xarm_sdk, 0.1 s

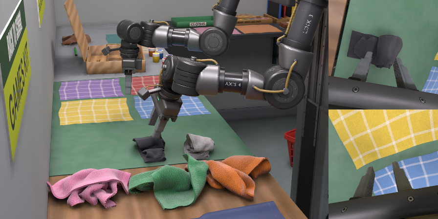R 491 -313 887, 6 -1 -100, -17 -99 0, 36. L 466 63 885, 27 -34 -90, 6 -93 37, 43. Base. Camera 705 1404 1437, -18 -92 -34, -98 20 -1
right.set_servo_cartesian([490.8, -312.8, 887.5, 179.9, -3.7, -9.8])
right.set_gripper_position(278)
left.set_servo_cartesian([466.0, 63.0, 884.8, 157.9, -13.5, 9.2])
left.set_gripper_position(334)
base.move(0.0, 0.0, 0.0)

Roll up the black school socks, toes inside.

right.set_servo_cartesian([490.7, -313.0, 887.4, 180.0, -3.7, -9.8])
left.set_servo_cartesian([467.9, 55.5, 887.1, 164.5, -14.5, 7.0])
left.set_gripper_position(346)
